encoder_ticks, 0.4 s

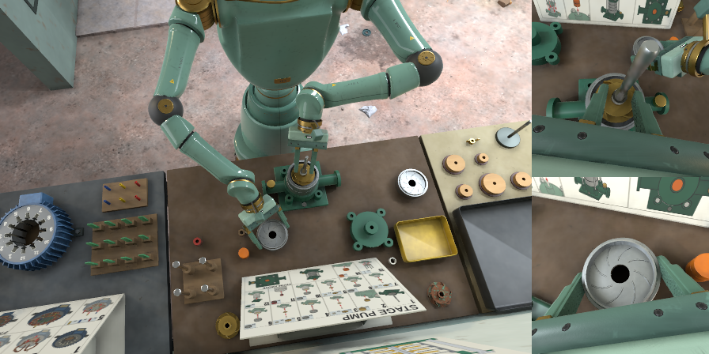R joints 87 27 -106 72 63 -30 -132, 687 -115 26, 61 34 -71, 49 -87 1, 98. L joints 101 20 -105 115 64 -88 -61, 529 4 147, 68 -18 -71, -25 -97 0, 34. Torso joints 288. Base. Camera 896 -145 1078, -36 3 -93, 14 99 -2
3033,2358,844,2868,2763,1704,543,98,3192,2276,858,3353,2782,1046,1349,34,288,0,0,2048

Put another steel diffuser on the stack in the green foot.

3141,2403,854,2980,2861,1601,562,87,3262,2372,870,3496,2897,973,1411,34,288,0,0,2048
